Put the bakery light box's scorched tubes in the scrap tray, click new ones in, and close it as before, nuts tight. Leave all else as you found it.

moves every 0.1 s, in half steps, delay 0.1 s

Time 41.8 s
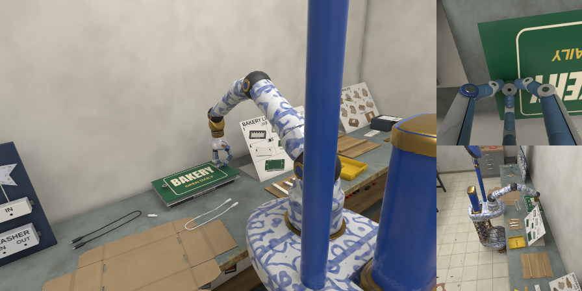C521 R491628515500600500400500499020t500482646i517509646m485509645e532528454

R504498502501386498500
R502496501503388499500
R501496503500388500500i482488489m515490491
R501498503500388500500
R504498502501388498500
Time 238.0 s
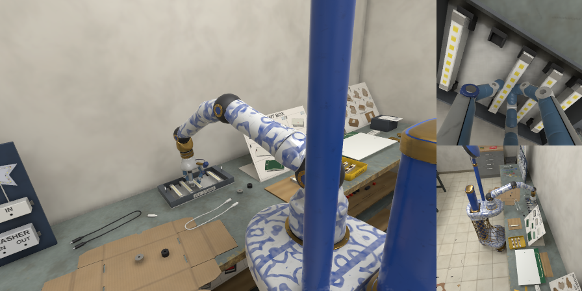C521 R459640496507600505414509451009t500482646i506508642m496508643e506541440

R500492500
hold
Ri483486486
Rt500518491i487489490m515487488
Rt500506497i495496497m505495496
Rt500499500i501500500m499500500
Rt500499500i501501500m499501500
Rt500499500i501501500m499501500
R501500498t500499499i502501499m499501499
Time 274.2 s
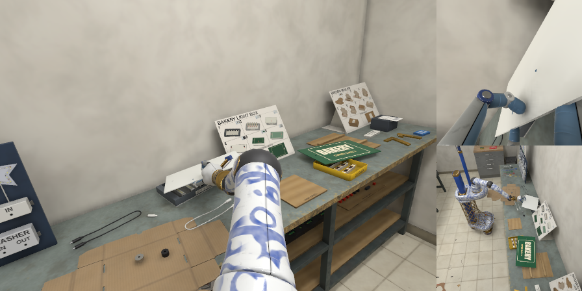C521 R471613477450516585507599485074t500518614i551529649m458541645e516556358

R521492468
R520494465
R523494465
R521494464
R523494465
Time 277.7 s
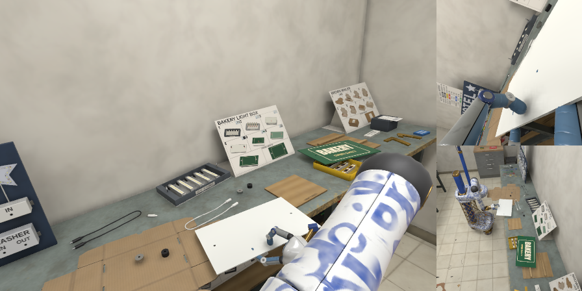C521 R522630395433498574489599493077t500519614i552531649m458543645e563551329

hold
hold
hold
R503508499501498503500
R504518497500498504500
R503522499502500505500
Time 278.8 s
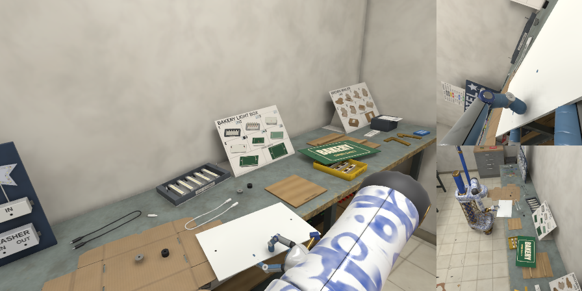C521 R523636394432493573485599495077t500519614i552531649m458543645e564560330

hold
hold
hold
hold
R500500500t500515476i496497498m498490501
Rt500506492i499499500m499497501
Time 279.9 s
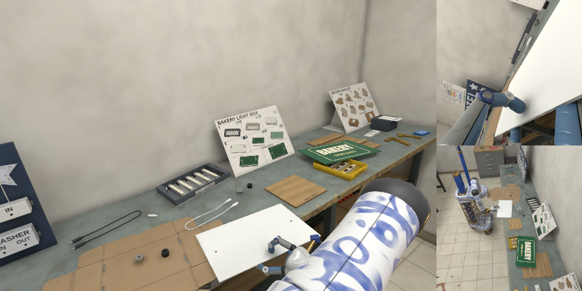C521 R523637394432492573484599497079t500517615i553534649m457544646e565562330

R502500496499502488500t500465526i517507498m485498501
R502500496501502489500t500459525i519508496m482499500
R504500497501502489500t500454516i516506495m481500500
R504500497499502488500t500458507i510503496m487499500
R502500496499502488500t500459503
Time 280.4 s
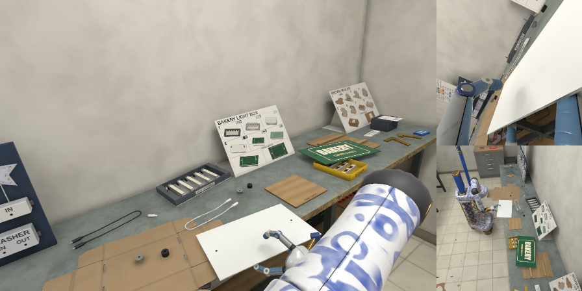C521 R524637393433498574494600497103t500479642i572542647m440543647e564558330

R503500495501500489500t500469501i502500499
R506498492499500493500t500478500i499499500m499499500
R511498488498500495500t500485499i497498501
R513500484i496498502
R516500482499500497500i496498502
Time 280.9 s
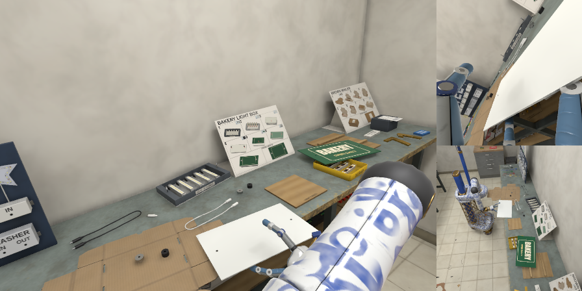C521 R525638391434504575503600497142t500422647i577543644m429541647e564555329

R518498478i496498502
R523498474498500499500
R527498469496500498500i497498501
R529498466i498497501
R529496466499500497500
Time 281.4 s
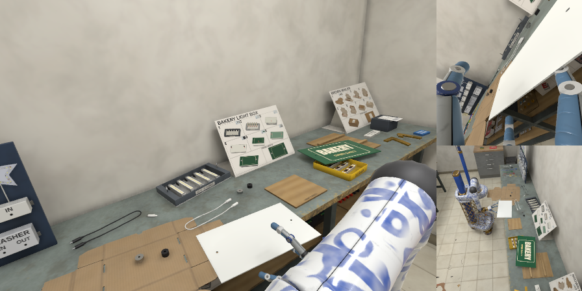C521 R531638385434507575504600495142t500418646i571542646m429541647e567553325

R529496466499500497500
R527498469497500496500
R516500482i500501500
R505500494
hold
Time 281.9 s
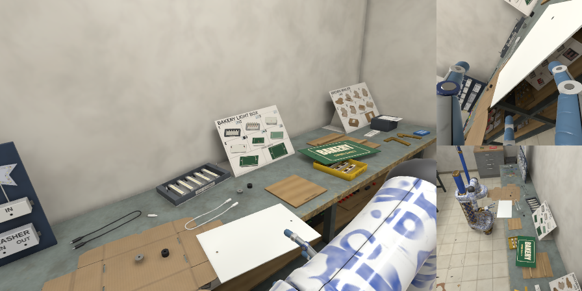C521 R538637377435509575506600493142t500418646i571540647m429541647e569550321

hold
R503478520490520497500t500506500i495497500m505497500
R507456538479540493500t500512500i490494500m510494500e464410499
R505452539474548493500t500512500i490494500m510494500
R504460536475546496500t500509500i491495500m510495500
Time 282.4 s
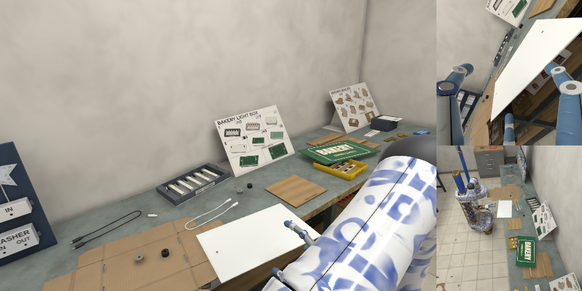C521 R540632382450519585507598482129t500428647i563536647m437536647e566541321

R502478522485528499500t500506500i491495500m510495500
R499492506496510500500t500504500i491494500m510494500
Rt500505500i491495500m509494500
Rt500506500i491495500m510494500
Rt500508500i490495500m510494500
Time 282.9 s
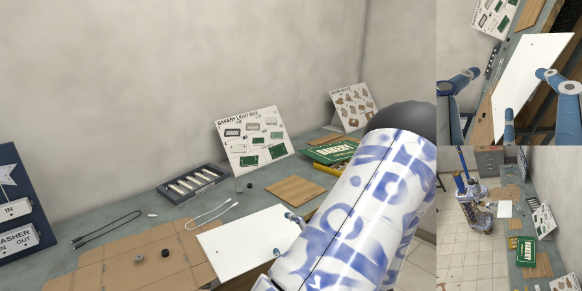C521 R541628386466528590504596472101t500438647i549529647m451528647e559529320

Rt500508500i491494500m510494500
Rt500509500i490494500m510494500 B500498500
R500500500t500508500i490494500m511494500 B501495500
Rt500508500i489494500m511494500 B501491500
Rt500510500i489494500m511494500 B501487500
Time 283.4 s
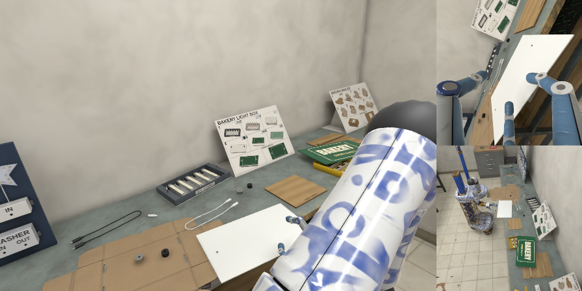C521 R542628387466528590504596472069t500451647i535520647m467519647e559529321

Rt500512500i494496500m505497500 B502483500
Rt500512500i495497500m505497500 B503480500
Rt500513500i496498500 B503476500
Rt500505499i492496498m508496498 B503472500
Rt500517493i476486488m523487488 B504468500
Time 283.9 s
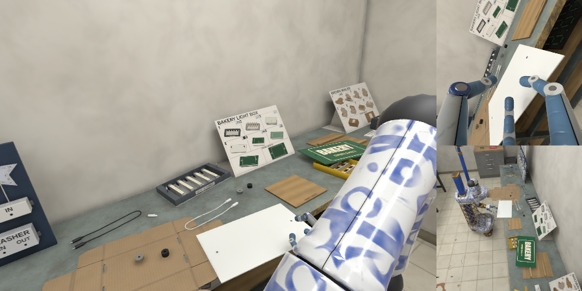C521 R550628393466528590504596472041t500469647i524514647m476514647e567529327

Rt500502499i499499499m501500499 B504465500
Rt500499502i507504503m492504503 B504462500
B505459500
B506457500
B506454500
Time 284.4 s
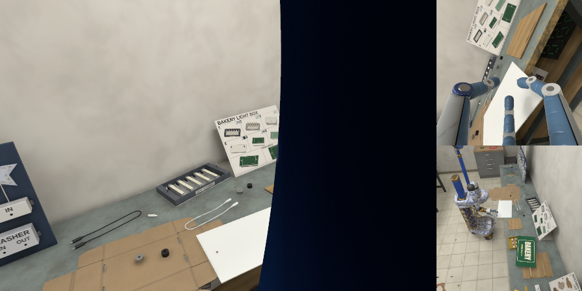C521 R567628406466528590504596472036t500472647i522513647m478513646e583529339

Rm499501500 B505452500
B505450500
B506448500
B507446500
B507444500
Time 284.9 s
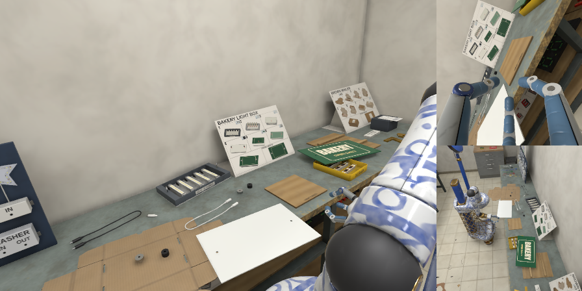C521 R589628423466528590504596472038t500472647i523513647m477514647e605529355

B507443500
B507443500
B507443500
B507443500
B506443500
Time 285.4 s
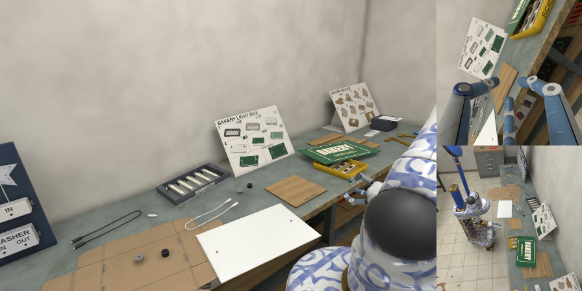C521 R612628440466528590504596472038t500472647i523513647m476514647e630529375

B506442500
B507443500
B507444500
B507446500
B506447500
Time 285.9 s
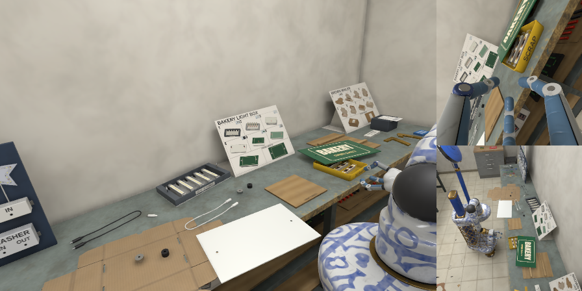C521 R639628461466528590504596472038t500472647i523513647m476514647e655529394

B506449500
B506451500
B506453500
B505455500
B505457500
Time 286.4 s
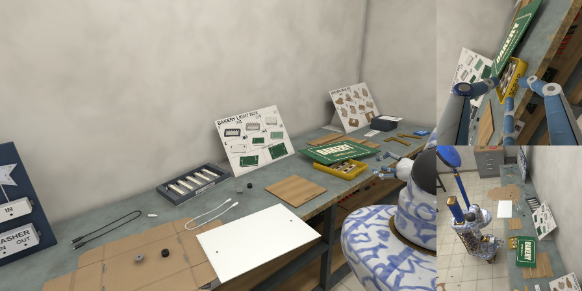C521 R659628476466528590504596472038t500472647i523513647m476514647e677529411

B505461500
B504464500
B504467500
B504470500
B503473500
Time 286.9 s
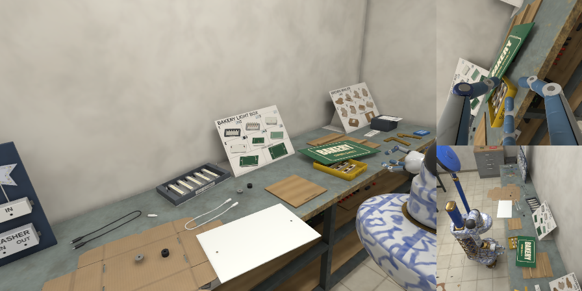C521 R677628490466528590504596472038t500472647i523513647m476514647e694529424

B502477500
B502481500
B502485500
B502489500
B501493500
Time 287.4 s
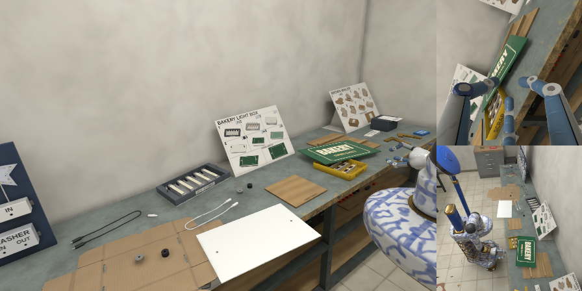C521 R686628497466528590504596472038t500472647i523513647m476514647e704529431

hold
hold
hold
hold
R493500521
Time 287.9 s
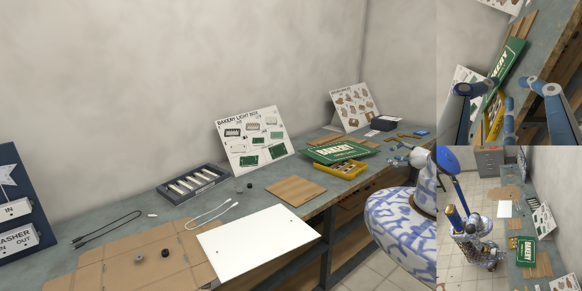C521 R687628497466528590504596472038t500472647i523513647m476514647e705529432

R484500544
R479500557
R480498560
R480498555498502499500
R483500545
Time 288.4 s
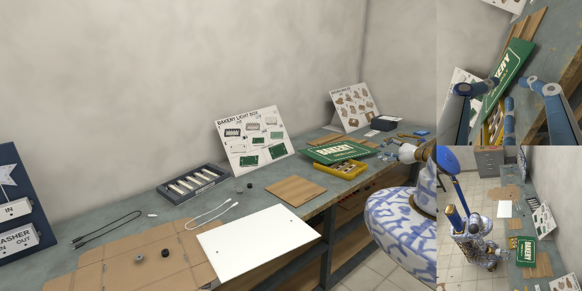C521 R682628510466528590504596472038t500472647i523513647m476514647e702530437

R491498525
hold
R500500500
R500500500
Rt500511500i511506500m489506500
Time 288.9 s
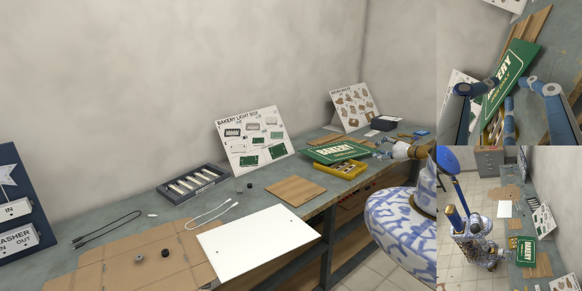C521 R681628515466528590504596471038t500472647i523513647m476514647e699530440

Rt500522499i522512500m478513500
Ri522513500m479512500
hold
Rt500503499
hold
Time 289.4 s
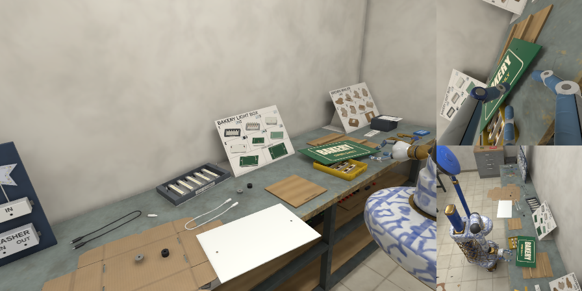C521 R681628515466528590504596471057t500493646i545526647m455526647e699530440

hold
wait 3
R494514511505500503500
R488528523511500506500
R486532527514500507500
R484530526512500506500
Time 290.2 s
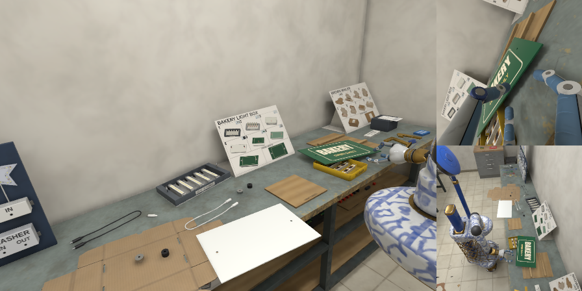C521 R680631517466524591502597475060t500494645i547527647m454527647e701536442

R485518528509500505500
R487508534
R488502536
R485500537
R485500537
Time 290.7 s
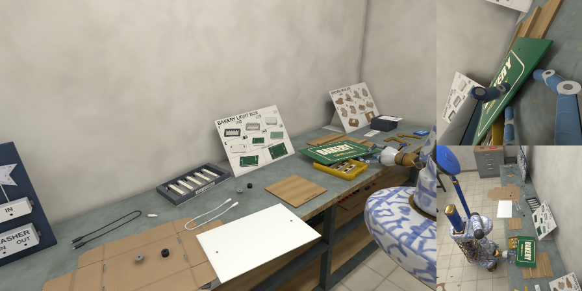C521 R675635527465517592498598481060t500494645i547527647m454527647e701545447

R488500536502500501500
R490498533
R491496527
R494490515
R498486504
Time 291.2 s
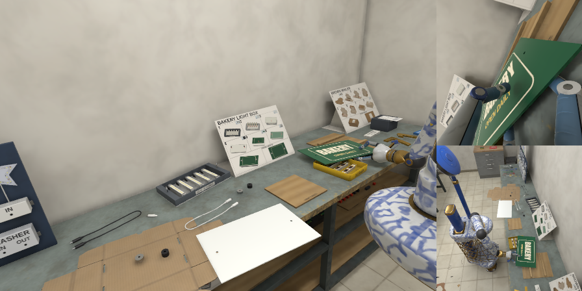C521 R672635536464516592498598482060t500494645i547527647m454527647e698548451

R500490500m499500500
Rm499500500
Rm498500500
hold
Rt500510494
Rt500526476m498500500
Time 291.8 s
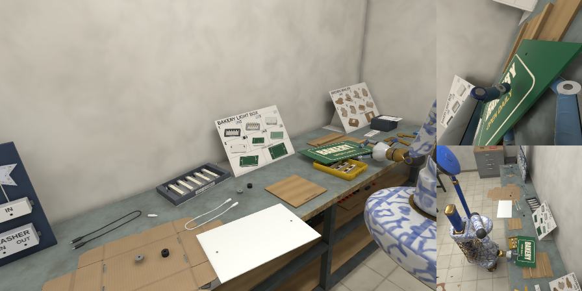C521 R672633536465516592498598482061t500494645i547527647m452528647e697546450

Rt500532463m499500500
Rt500522470m502499500
Rt500520462i500498499m503494499
Rt500516452i500493499m505488500
Rt500517455i499487499m505481500
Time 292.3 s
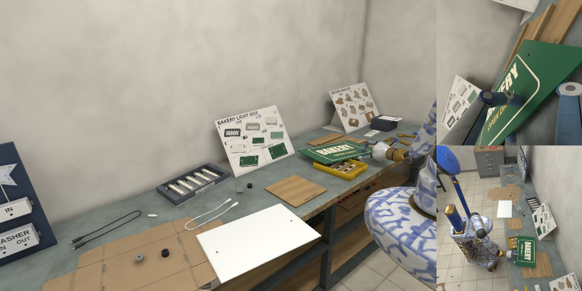C521 R672633536465515592498599484073t500517624i547534646m453535645e697546451

Rt500518459i499480500m504473501
R502506496496502500500i500473501m506469501
Ri498471502m508468502
hold
R502506501
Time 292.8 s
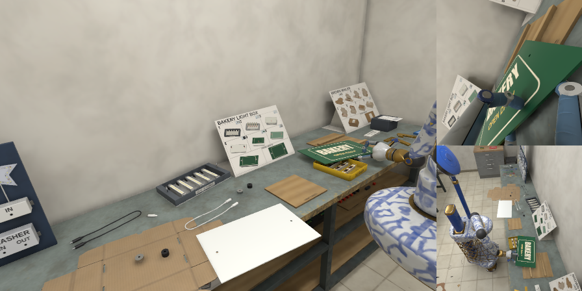C521 R672632536465513593498599485071t500517621i547532646m453533647e698547450

hold
R502504501496502500500
R503500499503502504500
R504494497509502505500
R504490497511502506500
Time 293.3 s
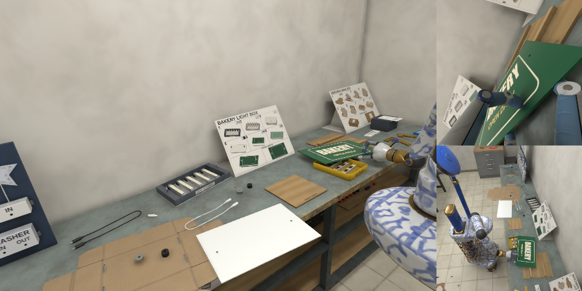C521 R672632536465511593497599487070t500516622i548530648m452531648e698548450

R502482496512502506500
R501476498511502506500
R503472499508502506500
R503468499508500506500
R503470499507500504500
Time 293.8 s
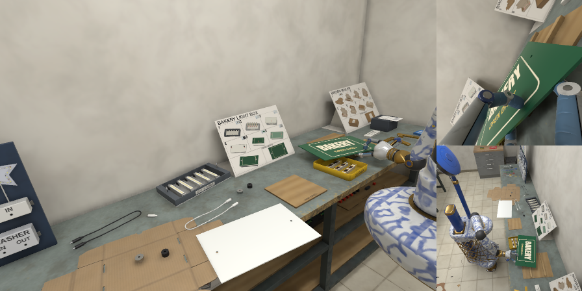C521 R673627536466501594493600497072t500517622i548532648m453533648e700549449

R503482499505500503500
R500492500
hold
hold
R500500500503500504500
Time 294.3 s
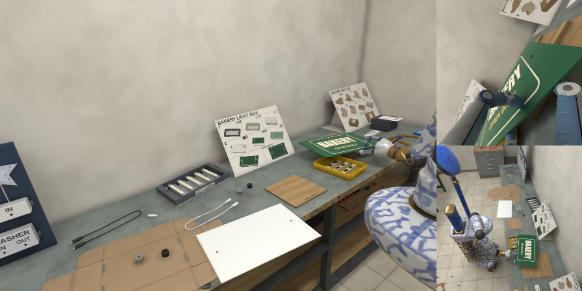C521 R673623536466498594493600499072t500517622i548532648m453533648e700547448

hold
hold
hold
R518498516497496501500
R540500535494492499500
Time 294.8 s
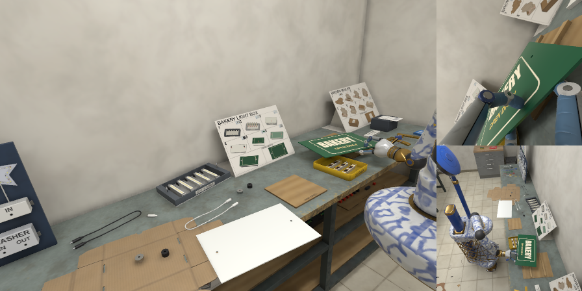C521 R674624536465498594492600500073t500518622i548533648m453533648e701548449

R555500549493490496500
R563500560493490496500
R567498567493490496500
R568500569493492496500
R565502570494492495500
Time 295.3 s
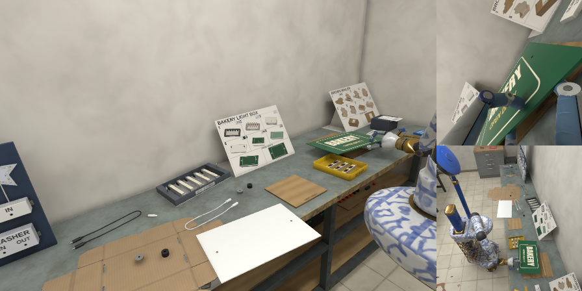C521 R690624552455506589498600492073t500518622i548533648m453534648e700553450

R561506568496494495500
R551508558496494495500
R539508545496494495500
R520504526
hold
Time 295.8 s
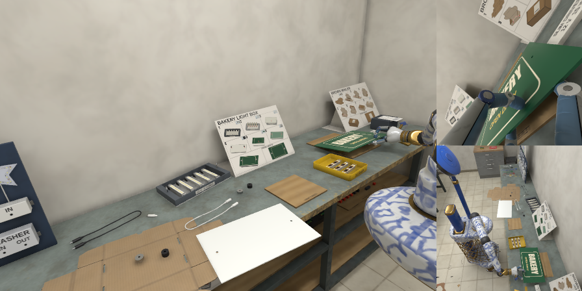C521 R703627567448514585505599487074t500519621i548533648m453534648e697574455

hold
hold
hold
R501506498
R498516499
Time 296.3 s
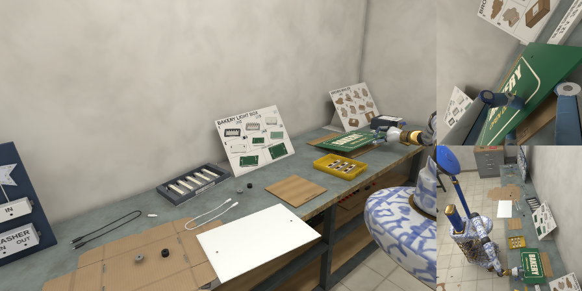C521 R703627568449513585505599487074t500518621i548533648m453534648e697576456

R498520499
R498516499503502504500
R498516499
R500512500502504505500
R500506500
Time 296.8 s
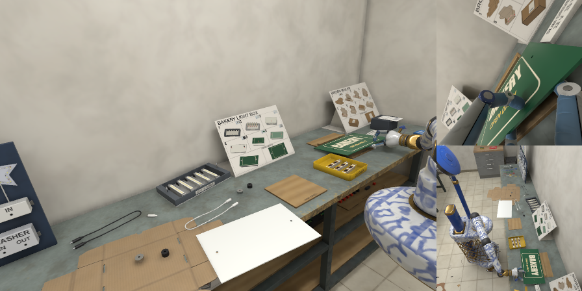C521 R703632568450512586504599488073t500518621i548533648m453534648e696581455

R501502498
hold
hold
hold
R500500500500500500500t500516473i499496499m501496499
Rt500507491i500498500m500498500
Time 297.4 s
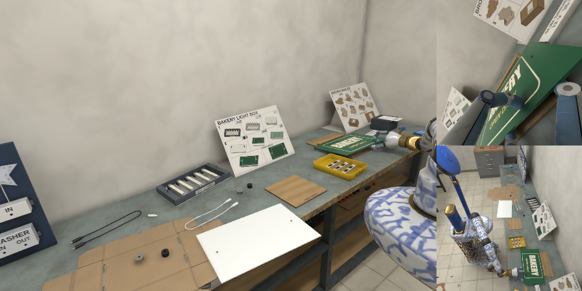C521 R703633568451511586503599489073t500518621i548533648m453534648e696582455

Rt500499501i500499501m500499501
R502502496t500497502i502498501m499498501
R503500495501500503500t500496501m498498501
R504500493505500503500t500497499i503500501m497500501
R506498492507500504500t500486509i507502500m491501500
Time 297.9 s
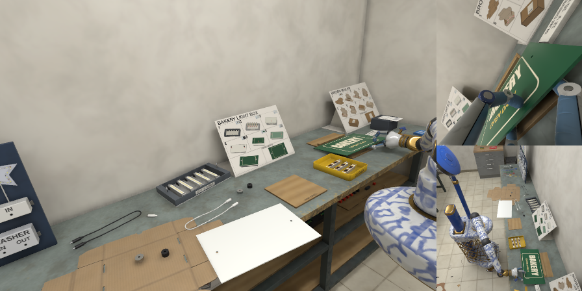C521 R703633567451510587502599489074t500516623i549534648m452536648e697583455

R506498492505500503500t500473516i513504499m485504499
R507498486505500503500t500464519i517506499m482505499
R510498481t500456514i514505499m487504498
R515498472t500456508m493502499
R518498466t500458502i503500499
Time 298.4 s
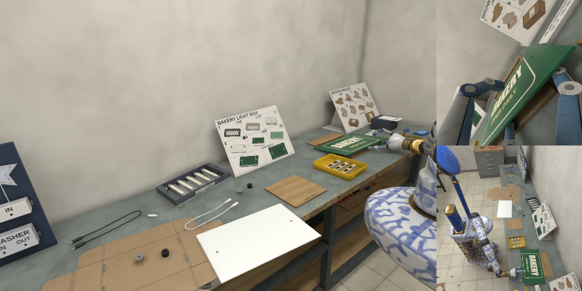C521 R705632564451505587500600494106t500476644i568541647m432541648e699583453

R519496465496498498500t500466500
R520494465495498497500t500476500m500499500
R520494465495500497500t500485500
R519494467495500497500t500491499
R510496481
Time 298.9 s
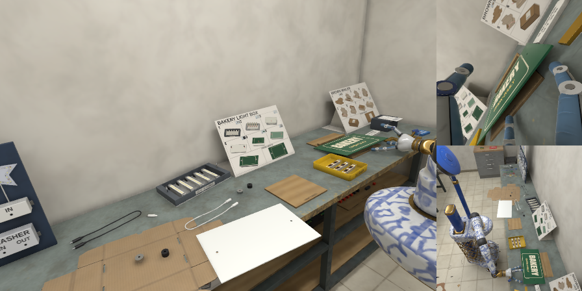C521 R711632555451508587501600492142t500423647i571541646m430541647e704574449

R504498493t500498500
hold
hold
R466486478500496487500t500504500i497498500m502499499e491440504
R430474452502494474500t500509500i492496500m507496499
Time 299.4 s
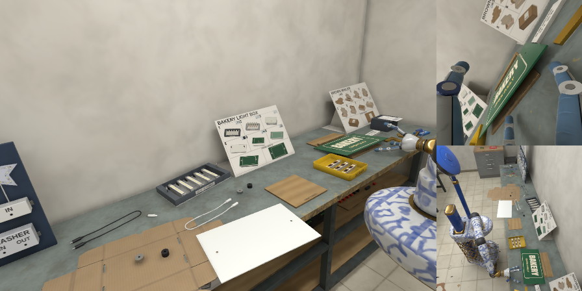C521 R712631552451510587502600490142t500418647i571541646m430541647e706571448

R411466437503494468500t500512500i489494500m509495499
R406464435505490469500t500510500i490494500m510494500
R397464433506486471500t500507500i490494500m510494500
R389466431508484472500t500505500i490494500m511494500
R387466432509482473500t500505500i490494500m510494500
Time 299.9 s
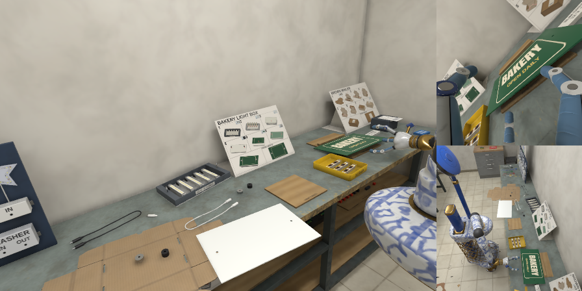C521 R690623536450520584529596495117t500433647i557533647m443533647e700541446

R387468432510480476500t500506500i490494500m510494500
R383472434512478477500t500507500i490494500m510494500
R382476436514476478500t500508500i490494500m510494500
R381478438515474481500t500509500i490494500m510494500
R379480441516472483500t500509500i490494500m510494500
